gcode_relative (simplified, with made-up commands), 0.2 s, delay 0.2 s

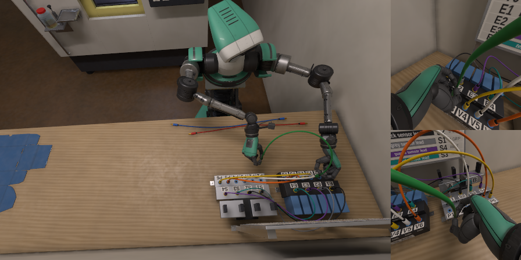R 669 94 114, 37 52 -77, 82 -57 0, 0, tips 19 37 107, 21 53 108, 7 45 62, -10 44 56, -22 42 50. L 748 351 113, 51 -49 -70, -69 -72 0, 0, tips 18 -39 107, 20 -53 109, 6 -46 63, -10 -43 56, -22 -42 51. Base. Camera 929 -191 1003, -45 -3 -89, 3 100 -5

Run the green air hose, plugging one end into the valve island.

T2 G91 G1 X-0.6 Y-5.9 Z-9.9
